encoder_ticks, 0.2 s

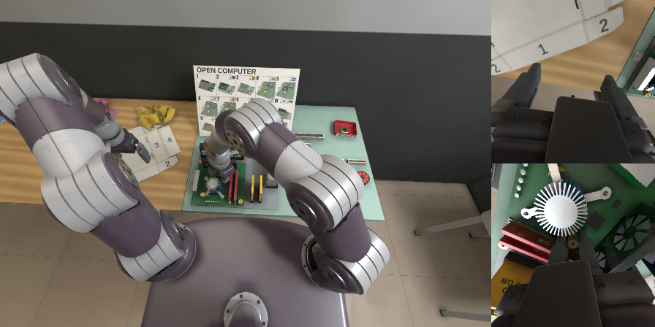R joints -45 43 33 77 0 28 -88, 362 109 44, -1 -1 -100, 74 67 -1, 21. L joints 37 23 30 94 0 32 -38, 369 426 152, 1 0 -100, 0 -100 0, 94. Torso joints 805. Base. Camera 8 6 807, 48 2 -88, 5 -100 0
1540,2538,2421,2925,2049,2363,1051,21,2474,2312,2387,3121,2049,2414,1621,94,805,0,0,2048

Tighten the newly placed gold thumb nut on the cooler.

1541,2535,2423,2927,2051,2359,724,21,2474,2312,2387,3121,2049,2414,1621,94,805,0,0,2048
